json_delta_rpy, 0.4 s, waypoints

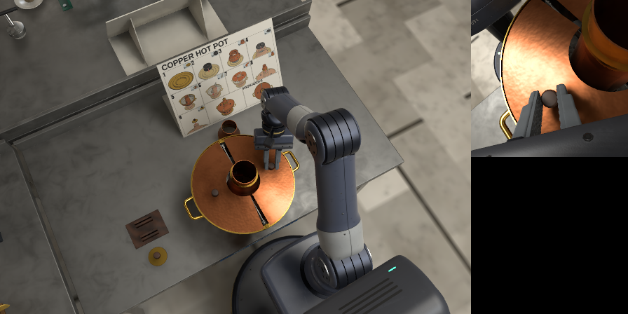R 407 1 949, -49 23 -84, 41 91 1, 21. Base. Camera 56 339 2195, 32 -19 -93, -45 -89 3

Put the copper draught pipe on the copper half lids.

{"arm": {"position": {"x": 0.2, "y": 0.4, "z": -1.0}, "rotation": {"roll": -0.4, "pitch": 0.2, "yaw": 0.7}, "grip": 0.35}, "base": {"forward": 0.0, "left": 0.2, "turn_left": 0.0}}
